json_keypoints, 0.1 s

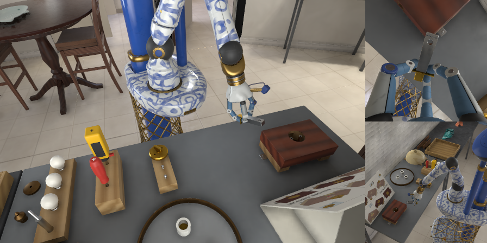R 426 158 99, 30 13 -94, 12 -99 -10, 14, tips 0 -25 146, 3 6 142, -11 9 144. Base. Camera 868 -291 649, -67 30 -68, 46 89 -5
{"arm": {"points": [389.5, 142.7, 212.0, 423.8, 175.3, 100.4, 428.1, 141.3, 97.1], "thumb": [0.0, -24.9, 146.0], "index": [3.0, 5.9, 142.4], "middle": [-11.2, 8.6, 143.6]}, "base": [0.0, 0.0, 0.000]}

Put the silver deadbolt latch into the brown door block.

{"arm": {"points": [382.4, 198.7, 208.4, 413.9, 232.5, 96.4, 409.9, 199.6, 90.3], "thumb": [0.0, 7.5, 127.7], "index": [-7.2, -18.8, 127.4], "middle": [8.9, -15.1, 123.6]}, "base": [0.1, 0.1, 0.000]}
